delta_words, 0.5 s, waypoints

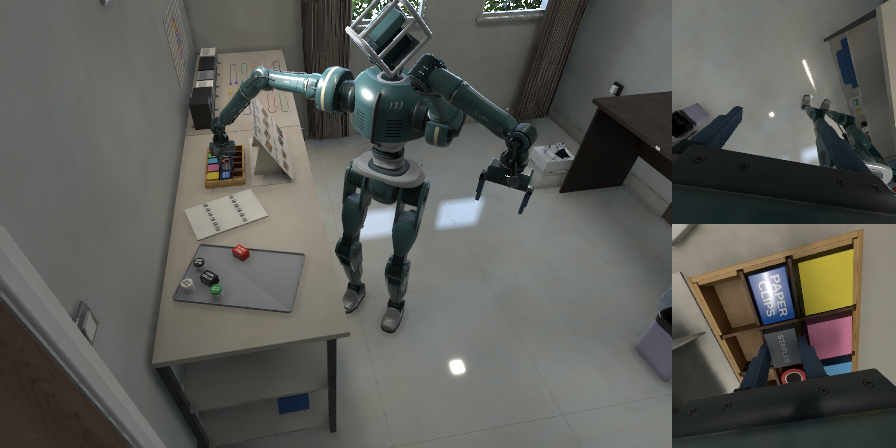R -513 1137 1626, -1 100 0, -98 -1 -18, 38. L 465 768 919, 0 100 0, -87 0 49, 110. Base. Camera 1984, 0 68 73, 100 0 0

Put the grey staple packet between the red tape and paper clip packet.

R left 3 near 1 tipaway 0 open 15 L right 0
